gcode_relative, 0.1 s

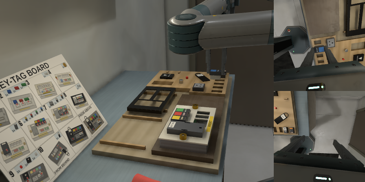R 476 -332 216, 0 0 -100, 0 -100 0, 128. L 445 95 124, 0 0 -100, 99 11 0, 45. Base. Camera 210 1177 469, 46 -81 -36, -88 -46 -7

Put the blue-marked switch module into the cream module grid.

T1 G91 G1 X0.0 Y0.3 Z0.1
T2 G91 G1 X3.4 Y28.3 Z1.0 A0.0 B0.0 C0.0 S30.8
